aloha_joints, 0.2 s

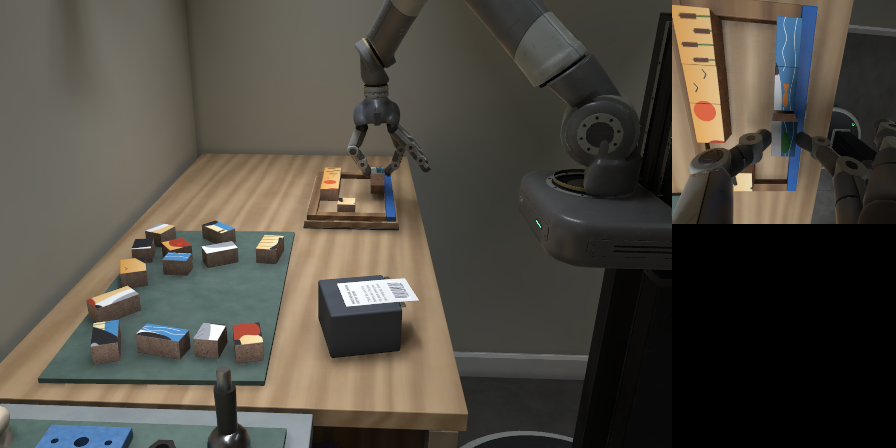R joints 18 39 -39 99 9 64 94, 428 -417 99, -5 0 -100, -100 -1 5, 30, tips 0 -28 176, 30 116 163, 0 25 178, -30 116 164. Torso joints 765. Base. Camera 457 1046 527, 5 -93 -37, -100 -5 0
[0.317, 0.680, -0.689, 1.719, 0.161, 1.109, 1.648, 0.20, 0.000, -0.028, 0.176, 0.030, 0.116, 0.163, 0.000, 0.025, 0.178, -0.030, 0.116, 0.164, 0.765, 0.000, 0.000, 0.000]

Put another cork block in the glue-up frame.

[0.320, 0.693, -0.685, 1.722, 0.177, 1.094, 1.652, 0.10, 0.000, -0.026, 0.176, 0.030, 0.116, 0.164, 0.000, 0.021, 0.177, -0.030, 0.117, 0.163, 0.764, 0.000, 0.000, 0.000]
